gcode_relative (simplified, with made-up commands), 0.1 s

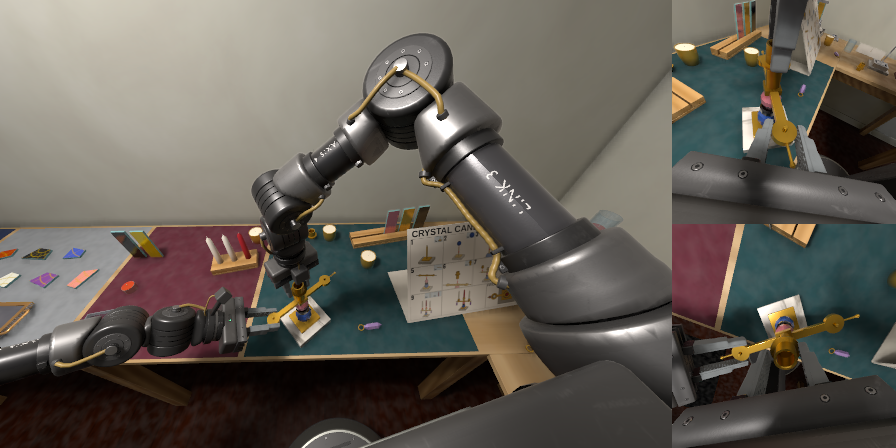R 455 -2 1017, 0 0 -100, 39 -92 0, 40. L 416 73 957, 11 -86 -50, -99 -13 0, 31. Base. Camera 130 -20 1521, 71 -18 -68, -25 -97 0

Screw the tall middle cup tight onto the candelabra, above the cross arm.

T1 G91 G1 X0.0 Y0.0 Z0.0 A0.0 B0.2 C11.3 S39.7
T2 G91 G1 X0.0 Y0.0 Z0.0 A0.0 B0.0 C0.0 S26.3
